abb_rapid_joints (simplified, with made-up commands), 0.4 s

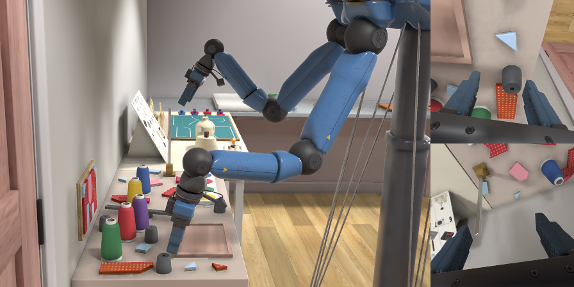R joints 10 32 106 3 -110 -4, 643 -299 324, 47 -3 -88, 7 100 0, 94. L joints 29 22 77 7 -87 -29, 561 456 71, 24 0 -97, 0 100 0, 64. Torso joints 732. Base. Camera 361 1749 646, 8 -97 -23, -100 -8 2
T_ROB_R: MoveAbsJ [9.6,32.1,106.2,3.0,-110.0,-3.6], v10, fine, tool0;
T_ROB_R: g_MoveTo 94.0;
T_ROB_L: MoveAbsJ [29.4,22.0,77.3,6.9,-87.0,-29.1], v10, fine, tool0;
T_ROB_L: g_MoveTo 64.0;
Set_torso [731.6];
Set_base [0.0,0.0,0.0];

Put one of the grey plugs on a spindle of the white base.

T_ROB_R: MoveAbsJ [9.5,32.1,106.2,2.9,-109.9,-3.6], v10, fine, tool0;
T_ROB_L: MoveAbsJ [30.4,25.0,72.6,7.1,-85.4,-30.3], v50, fine, tool0;
